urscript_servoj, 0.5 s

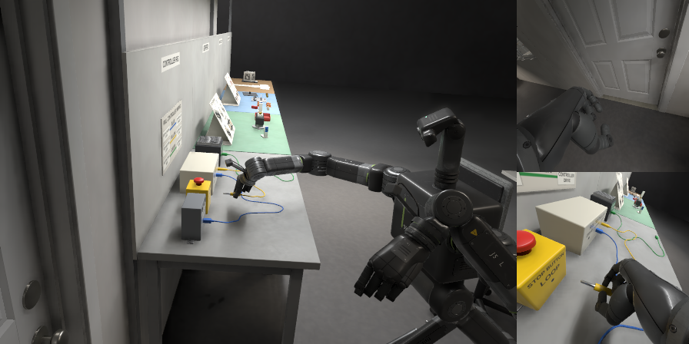R joints 90 55 -81 77 42 -99 125, 590 -509 921, 32 -11 -94, -20 -98 5, 1, tips 17 36 105, 18 59 107, 6 45 63, -10 43 56, -22 42 51. L joints 94 73 -47 117 73 -101 72, 455 360 1121, 20 -22 -95, -84 -54 -5, 14, tips 17 -26 106, 17 -68 108, 6 -43 74, -10 -40 66, -22 -39 59. Torso joints 224. Base. Camera 814 908 1590, -21 -91 -36, -98 19 7
servoj([1.5723, 0.9547, -1.4218, 1.3501, 0.7382, -1.7356, 2.1801]) # right
rq_move(252) # right
set_thumb([0.017, 0.036, 0.105]) # right
set_index([0.018, 0.059, 0.107]) # right
set_middle([0.006, 0.045, 0.063]) # right
set_ring([-0.010, 0.043, 0.056]) # right
set_little([-0.022, 0.042, 0.051]) # right
servoj([1.6443, 1.2664, -0.8133, 2.0335, 1.2662, -1.7604, 1.2594]) # left
rq_move(218) # left
set_thumb([0.017, -0.026, 0.106]) # left
set_index([0.017, -0.068, 0.108]) # left
set_middle([0.006, -0.043, 0.074]) # left
set_ring([-0.010, -0.040, 0.066]) # left
set_little([-0.022, -0.039, 0.059]) # left
set_torso([0.224])
set_base([0.000, 0.000, 0.0000])

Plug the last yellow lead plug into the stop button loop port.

servoj([1.5444, 0.8562, -1.4243, 1.2083, 0.7135, -1.6729, 2.1628]) # right
rq_move(255) # right
set_thumb([0.018, 0.041, 0.103]) # right
set_index([0.019, 0.054, 0.105]) # right
set_little([-0.021, 0.041, 0.052]) # right
servoj([1.6445, 1.2675, -0.8125, 2.0344, 1.2677, -1.7600, 1.2596]) # left
set_base([0.000, 0.000, 0.0002])
